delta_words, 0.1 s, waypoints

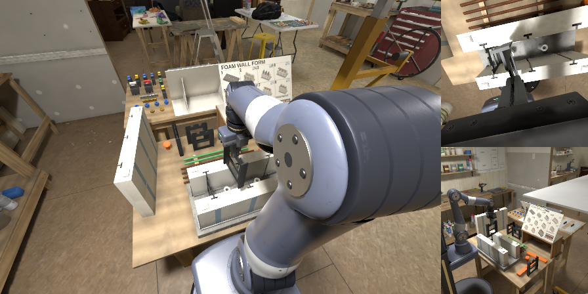R 50 459 400, -1 100 0, 91 1 41, 4. Base. Head -20 47. Camera 821, 0 73 68, 100 0 0

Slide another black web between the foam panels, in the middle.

R right 46 down 15 away 23 cw 5 tipright 1 close 4 B500500500
